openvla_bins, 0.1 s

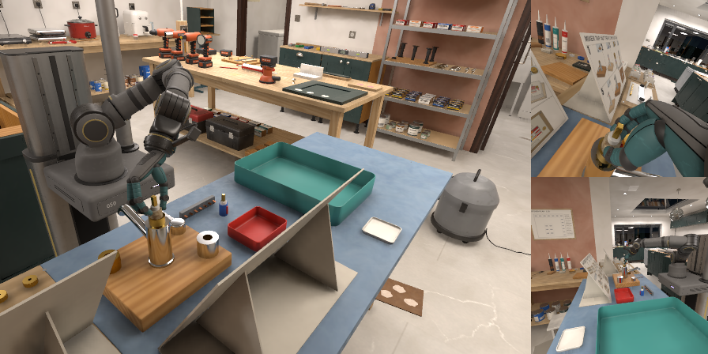R -223 62 672, 24 96 15, -72 28 -63, 19, tips 13 24 104, 20 56 105, 5 55 104. Base. Camera 560, 6 -88 -47

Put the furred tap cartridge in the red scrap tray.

128 125 126 128 128 128 12 128 128 128 128 128 128 128 128 128 128 128 128
